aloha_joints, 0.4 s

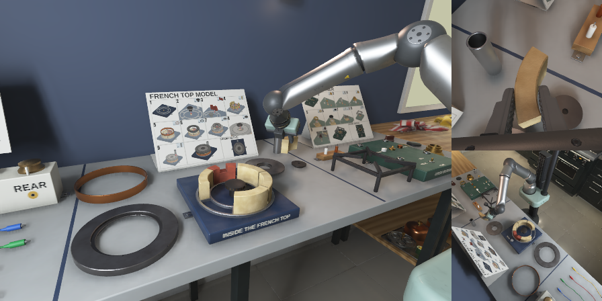R joints 2 43 36 87 105 -73 118, 668 80 960, 39 -59 -71, -83 -56 0, 27. Torso joints 474. Base. Camera -44 668 1236, 85 -39 -34, -42 -91 1
[0.039, 0.759, 0.624, 1.526, 1.825, -1.270, 2.062, 0.24, 0.474, 0.000, 0.000, 0.000]

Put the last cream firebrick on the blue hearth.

[0.028, 0.622, 0.703, 1.728, 1.780, -1.143, 2.008, 0.12, 0.474, 0.000, 0.000, 0.000]
